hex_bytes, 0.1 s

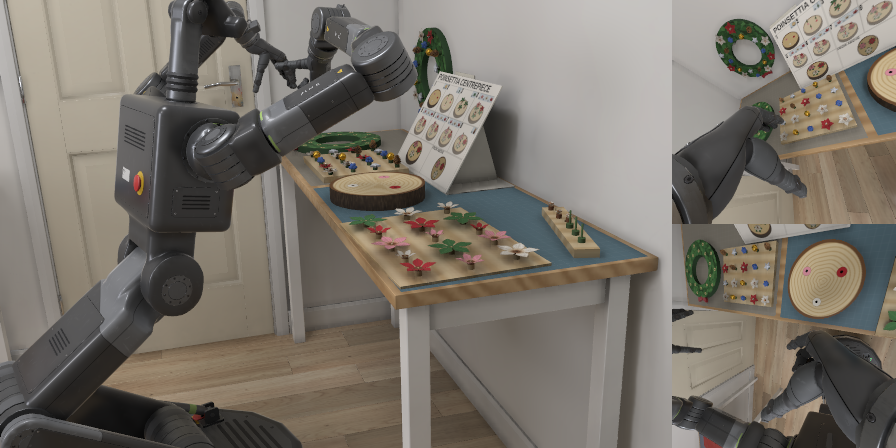R -109 200 1722, -79 32 53, 50 83 25, 72, tips 15 -12 123, 15 105 124, 6 44 74, -9 40 66, -21 39 59. L -184 236 2040, 0 100 0, -85 0 -52, 96, tips 15 12 123, 21 -106 124, 4 -106 125, -13 -107 122, -28 -104 102. Base. Camera 501, -2 30 95, 100 5 0

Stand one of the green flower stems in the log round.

8BA7247BD9BA9EA9F540F800800800800800800800800800800800800800800800800800800800800800000800800800800800800800800800800800800800800800800800800
